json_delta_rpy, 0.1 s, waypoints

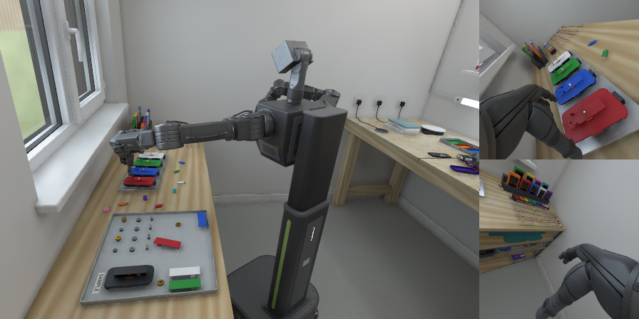R 481 -266 1083, 0 -1 -100, 100 0 0, 81, tips 13 -11 103, 20 90 104, 5 89 105, -8 34 55, -18 33 50. L 520 524 899, -1 0 -100, -89 46 1, 61, tips 13 10 103, 13 -89 104, 5 -37 62, -9 -34 55, -18 -33 50. Base. Camera -668 929 1525, 67 -61 -42, -64 -76 8

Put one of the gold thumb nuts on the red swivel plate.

{"right": {"position": {"x": 0.8, "y": -0.1, "z": -0.4}, "rotation": {"roll": 0.0, "pitch": -0.2, "yaw": 0.5}, "grip": 0.99, "thumb": {"thumb_x": 0.0, "thumb_y": 0.0, "thumb_z": 0.2}, "middle": {"middle_x": 0.0, "middle_y": 0.2, "middle_z": 0.0}, "ring": {"ring_x": 0.0, "ring_y": 0.3, "ring_z": -0.6}, "little": {"little_x": 0.1, "little_y": 0.1, "little_z": -0.6}}, "left": {"position": {"x": 0.0, "y": -0.1, "z": -0.6}, "rotation": {"roll": 0.0, "pitch": 0.1, "yaw": 0.0}, "thumb": {"thumb_x": 0.1, "thumb_y": 0.4, "thumb_z": 0.4}, "index": {"index_x": -0.2, "index_y": 0.2, "index_z": 0.2}, "middle": {"middle_x": 0.0, "middle_y": 0.0, "middle_z": -0.7}, "ring": {"ring_x": 0.0, "ring_y": 0.0, "ring_z": 0.2}, "little": {"little_x": 0.3, "little_y": 0.0, "little_z": 0.0}}, "base": {"forward": -8.9, "left": -2.8, "turn_left": 3.0}}
